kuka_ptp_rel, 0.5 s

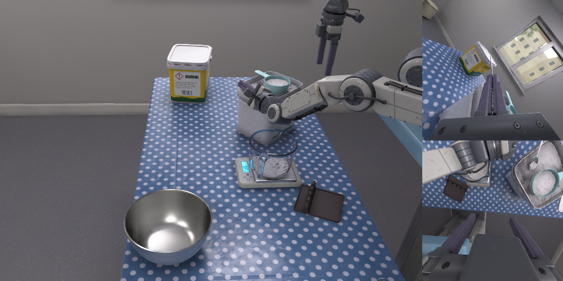R joints 37 -3 129 0 54 -37, 499 -350 357, 0 0 -100, 0 -100 0, 80. L joints -50 84 49 155 45 79, 739 -474 234, 39 -92 -2, -45 -20 87, 1. Torso joints 774. Camera 926 789 840, -5 -83 -56, -100 5 2

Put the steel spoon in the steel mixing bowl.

L: PTP_REL {A1 1.44, A2 0.80, A3 -3.26, A4 -4.60, A5 0.81, A6 20.84}
L: GRIP(0.3)
